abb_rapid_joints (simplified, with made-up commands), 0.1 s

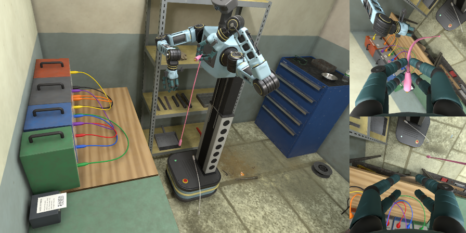R joints 73 9 -80 101 74 -101 -18, 367 49 1152, 0 -1 -100, -30 96 -1, 29, tips 19 -23 131, 19 23 131, -19 23 131, -19 -23 131. L joints 76 90 -19 127 129 -98 6, 310 260 1461, 38 -41 -83, -57 60 -56, 1, tips 19 10 129, 19 -7 130, -19 -12 131, -19 14 132. Torso joints 914. Base. Camera 886 1265 1916, -35 -72 -60, -93 34 13
T_ROB_R: MoveAbsJ [72.7,9.0,-79.6,101.2,74.4,-100.7,-18.0], v10, fine, tool0;
T_ROB_R: g_MoveTo 29.3;
T_ROB_R: Set_thumb [18.8,-22.7,131.0];
T_ROB_R: Set_index [18.6,22.8,130.8];
T_ROB_R: Set_middle [-18.6,22.6,130.9];
T_ROB_R: Set_ring [-18.6,-22.9,130.8];
T_ROB_L: MoveAbsJ [76.0,90.1,-18.6,127.3,129.3,-98.2,6.3], v10, fine, tool0;
T_ROB_L: g_MoveTo 1.0;
T_ROB_L: Set_thumb [18.9,9.8,129.4];
T_ROB_L: Set_index [18.6,-7.4,129.5];
T_ROB_L: Set_middle [-18.6,-12.4,130.8];
T_ROB_L: Set_ring [-18.6,13.6,131.7];
Set_torso [913.6];
Set_base [0.0,0.0,0.0];

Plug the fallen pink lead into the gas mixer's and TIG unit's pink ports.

T_ROB_R: g_MoveTo 29.0;
T_ROB_R: Set_thumb [18.8,-23.0,130.9];
T_ROB_R: Set_index [18.6,22.9,130.8];
T_ROB_R: Set_middle [-18.6,23.1,130.6];
T_ROB_R: Set_ring [-18.6,-23.4,130.8];
T_ROB_L: MoveAbsJ [76.0,90.1,-18.5,127.2,129.4,-98.2,6.3], v60, fine, tool0;
T_ROB_L: g_MoveTo 0.0;
T_ROB_L: Set_thumb [19.0,-15.1,113.5];
T_ROB_L: Set_index [18.6,28.5,100.7];
T_ROB_L: Set_middle [-18.6,27.5,100.9];
T_ROB_L: Set_ring [-18.6,-29.3,99.7];
Set_base [8.8,0.9,0.0];
